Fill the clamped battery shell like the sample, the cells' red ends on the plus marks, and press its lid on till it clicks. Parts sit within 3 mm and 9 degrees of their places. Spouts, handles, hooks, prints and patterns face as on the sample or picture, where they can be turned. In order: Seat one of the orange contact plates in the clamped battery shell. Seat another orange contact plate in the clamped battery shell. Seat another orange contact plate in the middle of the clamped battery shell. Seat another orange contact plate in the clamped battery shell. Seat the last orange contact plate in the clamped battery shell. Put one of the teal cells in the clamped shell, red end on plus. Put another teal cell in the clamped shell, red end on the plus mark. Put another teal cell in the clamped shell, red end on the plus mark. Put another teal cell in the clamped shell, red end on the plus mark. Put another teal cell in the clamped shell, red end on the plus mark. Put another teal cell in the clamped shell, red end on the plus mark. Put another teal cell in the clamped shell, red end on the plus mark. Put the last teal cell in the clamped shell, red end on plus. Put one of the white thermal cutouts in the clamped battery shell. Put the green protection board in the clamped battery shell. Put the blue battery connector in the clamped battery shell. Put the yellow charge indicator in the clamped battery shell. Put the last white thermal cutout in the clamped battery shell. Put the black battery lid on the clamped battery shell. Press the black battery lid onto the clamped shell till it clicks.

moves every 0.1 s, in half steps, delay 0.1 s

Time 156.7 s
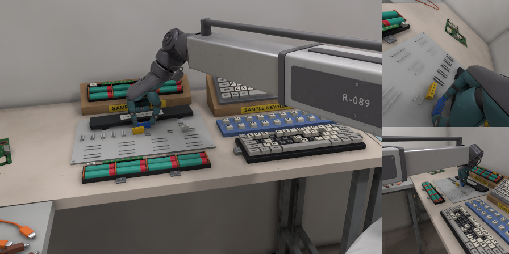C526 R462616502500600502401500485012t515525622i515569623m506534582r492530574l484531564e503565489

R504468491m500499496r500499496l501499496
R507474478m500499496r500499496l500500496
R515480455497500501500m501499496r500499496
R523486429497498501500m501499496r500499496
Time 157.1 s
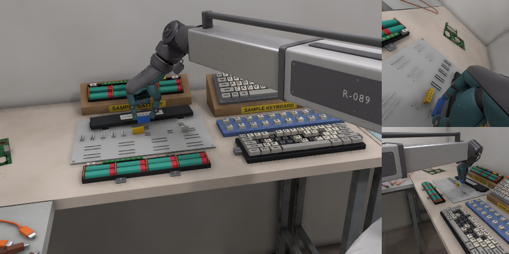C526 R464610497500600501401500485011t515525622i515569623m507533577r492529569l484530559e505560484

R529494409m500499496r500499496l500501498
R530498400500498500500
R531504396500498500500m500500497r500500496
R531510398498496499500
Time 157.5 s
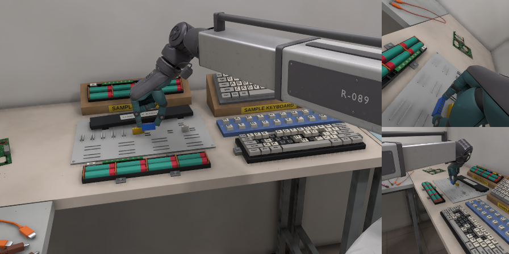C526 R470610479499600501401500484011t515525622i515569623m507532574r492528566l483531557e512559464

R529516409
R524518425m500500497r500501498
R516516451
R508512477
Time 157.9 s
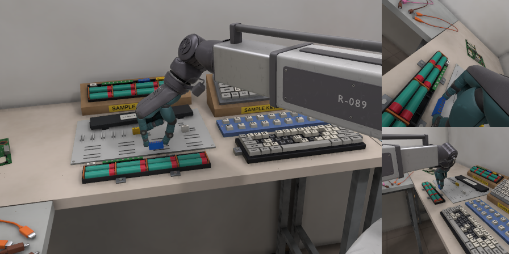C526 R476613460500600501402500482011t515525622i515569623m507532570r492529564l483531557e518562449

R503506492
hold
hold
R501500503
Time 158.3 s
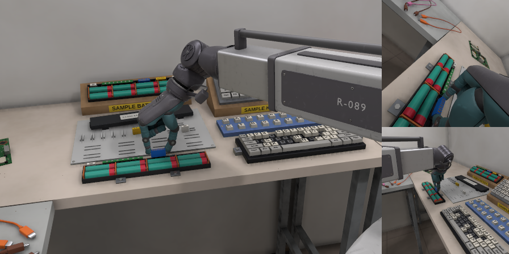C526 R476614459500600501402500482011t515525622i515569623m507532570r492529564l483531557e518563448

hold
R501502503502498501500
R501506503
R501510503502500501500
R500512500
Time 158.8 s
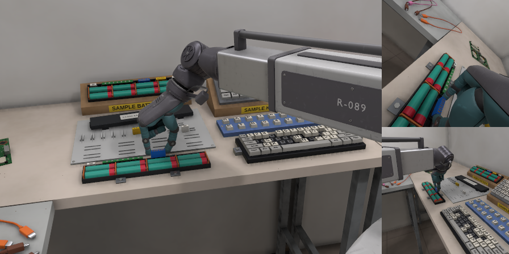C526 R476616459499600502402500482011t515525622i515569623m507532570r492529564l483531557e518564448

R500512500
R502510501
hold
hold
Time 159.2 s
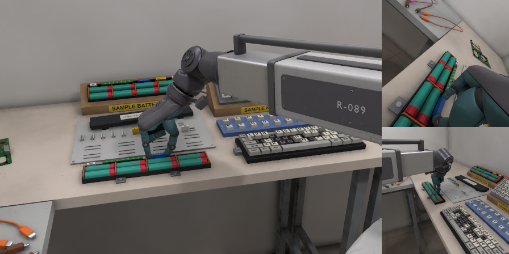C526 R476617459499600502402500482011t515525622i515570623m507532570r492529564l483531557e518565447

R501500503
hold
hold
hold
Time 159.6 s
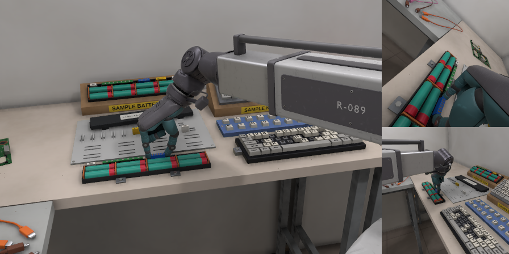C526 R476618459499600502402500482011t515525622i515570623m507532570r492529564l483531557e518565447

Rt500506499i501493499r500500499
R503500502t500499500i500499500r500500501
Ri500501500r499500500
Rt500499500r500500499
Rt500499500i501500500r500500499
